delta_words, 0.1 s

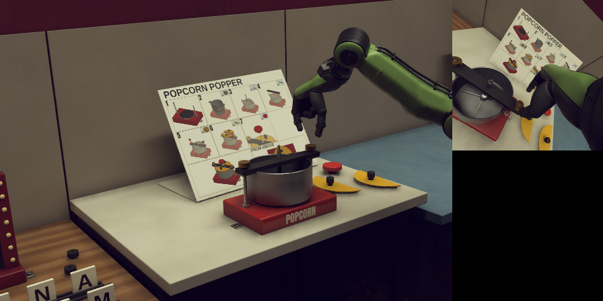R 175 341 1313, -2 100 4, -61 -4 79, 27, tips 15 18 125, 15 76 125, 6 43 74, -10 40 66. Base. Camera 528, -1 28 96, 100 5 0

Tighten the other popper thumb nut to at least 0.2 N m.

R left 19 up 19 near 10 tipaway 1 ccw 6 tipright 2 open 1t500499500i500500501m500500500r500500500 B500500500
